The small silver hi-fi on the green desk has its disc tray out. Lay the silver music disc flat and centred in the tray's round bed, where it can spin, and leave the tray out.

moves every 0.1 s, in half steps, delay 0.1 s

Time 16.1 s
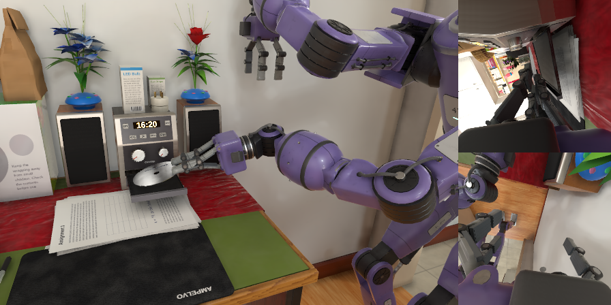C521 R522534492500600500463500593128e549509422 L470584437405525482525597505000e582568383

L498504502
hold
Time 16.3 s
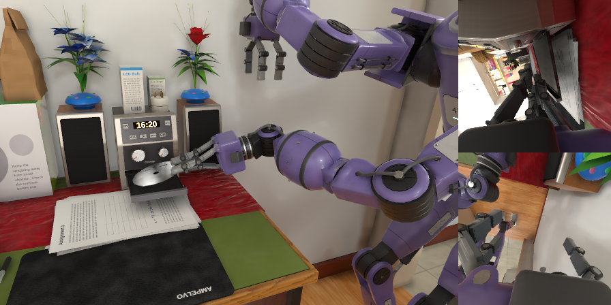C521 R522534492500600500463500593128e549509422 L470584437405525482525597505000e582568383

hold
L500500500
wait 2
L498504502
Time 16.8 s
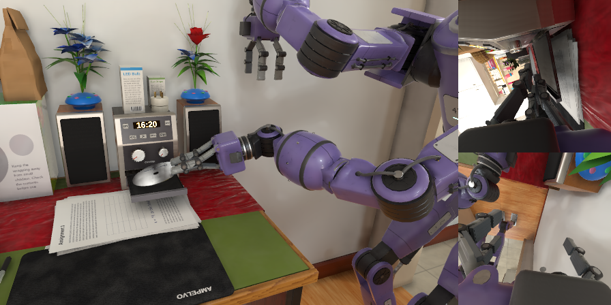C521 R522534492500600500463500593128e549509422 L470584437405525482525597505000e582568383

L496510504
L496512506
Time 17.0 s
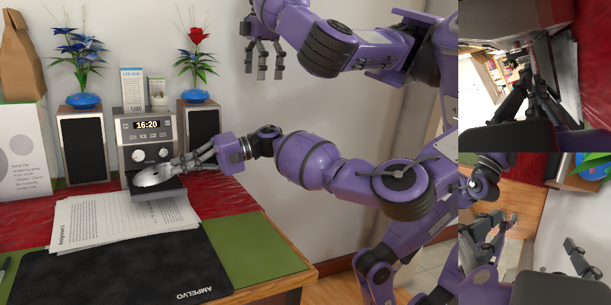C521 R522534492500600500463500593128e549509422 L470585437405525482525597505000e582568384

L494512506
L494510504
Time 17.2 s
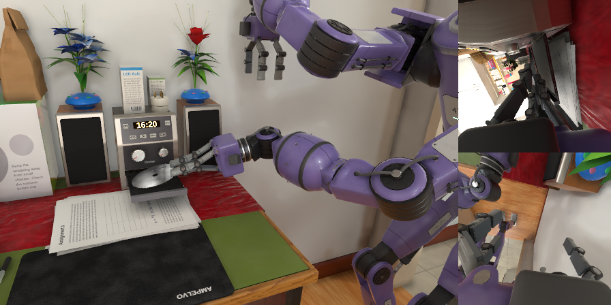C521 R522534492500600500463500593128e549509422 L469586438405525482525597505000e582568385

L494504500
L496502498
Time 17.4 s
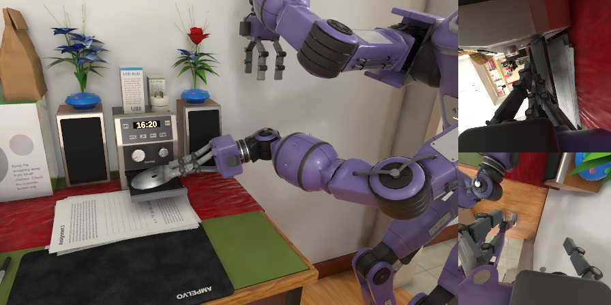C521 R522534492500600500463500593128e549509422 L468587438405525482525597505000e582568386

hold
hold
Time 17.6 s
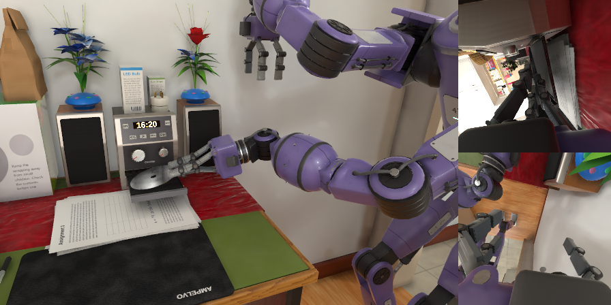C521 R522534492500600500463500593128e549509422 L468587438405525482525597505000e582568386

hold
L500500500500500500510
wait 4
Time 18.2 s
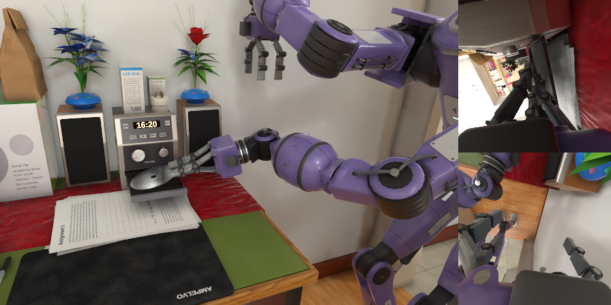C521 R522534492500600500463500593128e549509422 L468587438405525482525597505009e582568386

hold
L500498500502500492500
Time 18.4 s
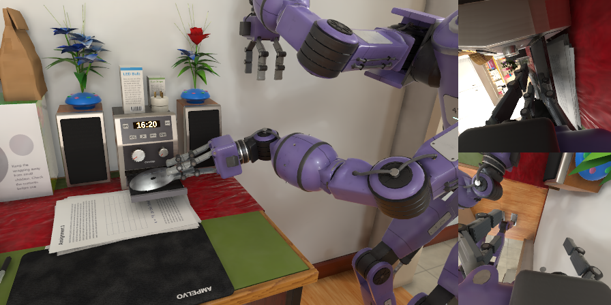C521 R522534492500600500463500593128e549509422 L468587438405525482525597505016e582568386

L500498500503500478500
L498494498505500468504
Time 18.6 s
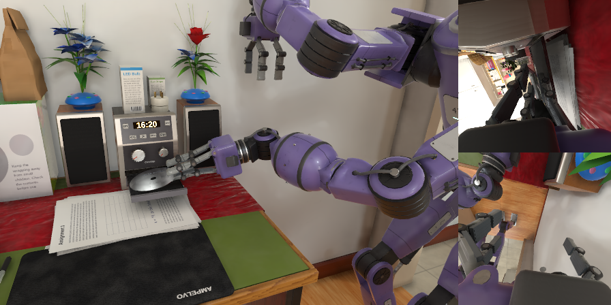C521 R522534492500600500463500593128e549509422 L468587438406530482529595506016e581567386

L500492500507500466500
L504494502507500464500
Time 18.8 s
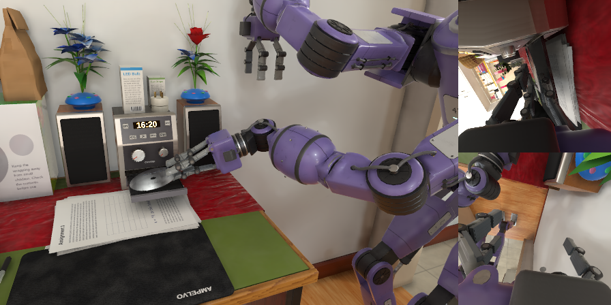C521 R522534492500600500463500593128e549509422 L468586438411542483541591508016e579564386

L506496502507500464500e476464507
L510498502505500474500
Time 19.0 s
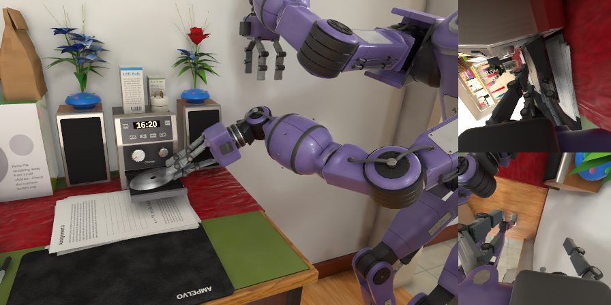C521 R522534492500600500463500593128e549509422 L469586438417554484553584510018e576560387

L514500504502500488500
L514502504
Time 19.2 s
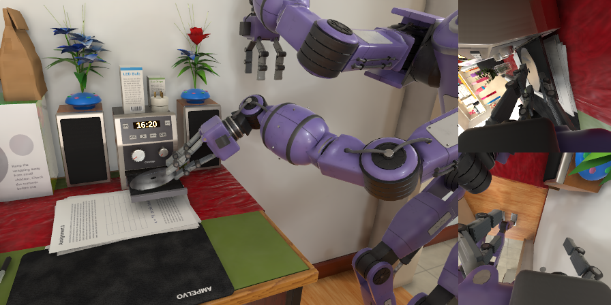C521 R522534492500600500463500593128e549509422 L469586438421560485559580511020e576559387

L510502502
L512498502
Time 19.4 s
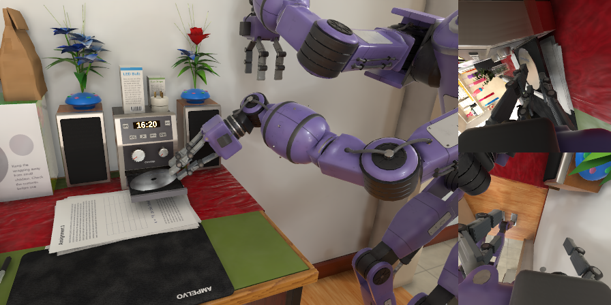C521 R522534492500600500463500593128e549509422 L471586439422561485560579511020e576560387

L522490503
L536480499500500504515
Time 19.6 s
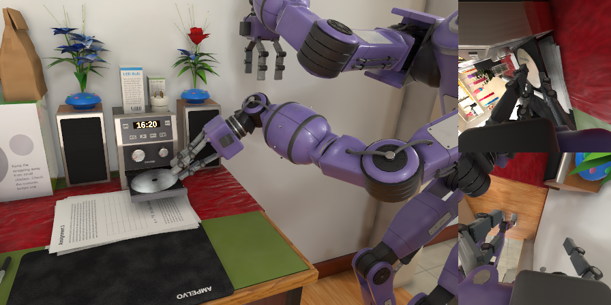C521 R522534492500600500463500593128e549509422 L473585439422561485560579511020e577561386

L550470493498500510500
L556464487496500514532
